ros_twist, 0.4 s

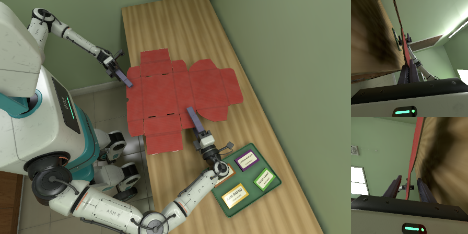R 548 -158 963, 8 100 0, -1 0 -100, 56. L 375 108 955, 22 -97 8, -14 5 99, 3. Base. Camera 353 -449 1685, 17 39 -91, 89 -46 -3

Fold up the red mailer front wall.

right_twist: {linear: {x: 0.003, y: 0.054, z: -0.001}, angular: {x: 0.00, y: -0.02, z: -0.01}}
right_gripper: {position: 0.008}
left_twist: {linear: {x: 0.000, y: 0.000, z: 0.000}, angular: {x: 0.00, y: 0.00, z: 0.00}}
left_gripper: {position: 0.000}
cmd_vel: {linear: {x: 0.000, y: 0.000}, angular: {z: 0.000}}
